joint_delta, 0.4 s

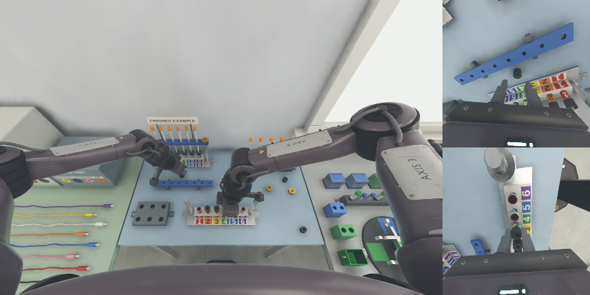R joints 83 19 -120 105 -52 -13 -98, 356 -15 921, 0 15 -99, -100 0 0, 20. L joints 71 44 -103 87 -44 -16 97, 533 184 905, 27 -15 -95, 50 87 0, 38. Torso joints 885. Base. Head 0 52. Camera 128 0 1589, 62 0 -79, 0 -100 0

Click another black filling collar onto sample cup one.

R517510510527480503518490 L502504501508498497502500 B500500500
